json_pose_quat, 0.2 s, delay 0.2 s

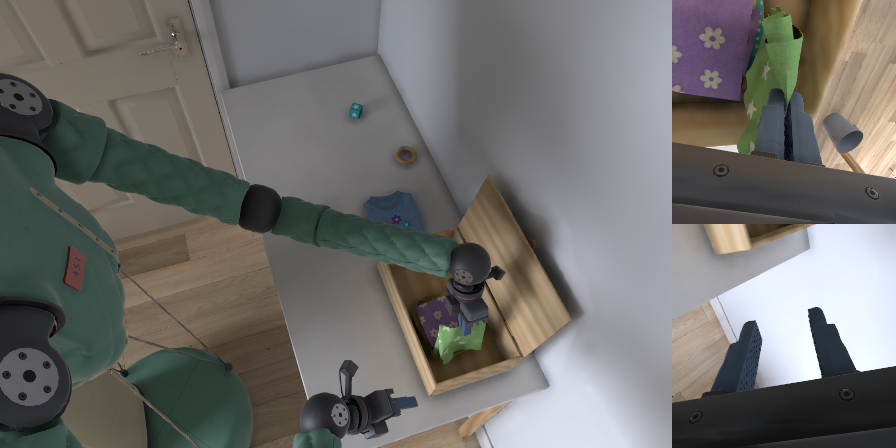R 642 -346 1027, 77 1 -64, 64 0 77, 40. L 856 -209 946, 0 -35 -94, 0 -94 35, 3. Base. Camera 451 -537 2155, 14 49 -86, 96 -29 -1
{"right": {"position": [0.642, -0.346, 1.027], "rotation": [0.297, 0.641, 0.641, 0.302], "gripper": 0.040}, "left": {"position": [0.856, -0.209, 0.946], "rotation": [0.179, 0.984, 0.002, 0.000], "gripper": 0.003}, "base": [0.000, 0.000, 0.000]}

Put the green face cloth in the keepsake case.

{"right": {"position": [0.642, -0.345, 1.028]}, "left": {"position": [0.856, -0.181, 0.942], "rotation": [0.210, 0.978, 0.002, 0.000], "gripper": 0.005}}
